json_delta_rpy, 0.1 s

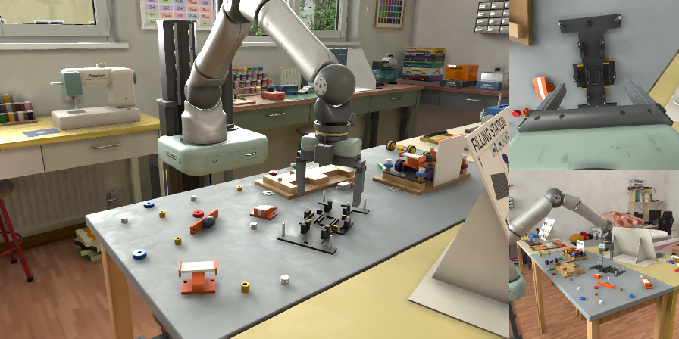R 651 -50 67, 0 0 -100, 92 39 0, 110. Camera 1189 -623 373, -77 56 -31, 58 81 0

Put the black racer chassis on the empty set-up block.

{"arm": {"position": {"x": 0.1, "y": -0.1, "z": -9.2}}}
